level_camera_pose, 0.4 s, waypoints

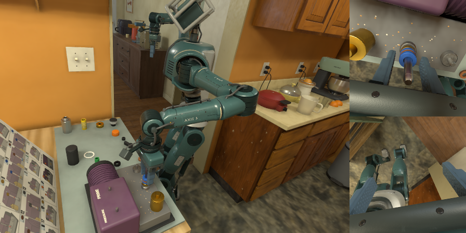R -114 258 1309, 0 100 0, -2 0 100, 110. L -29 492 475, 0 100 0, -51 0 86, 40. Base. Camera 604, 6 47 88, 99 -13 0
R472565577500600500498500600110 L493623369500600500449500586040 B500500500

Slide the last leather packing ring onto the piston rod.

R472564577 L493612369500600500449500586040
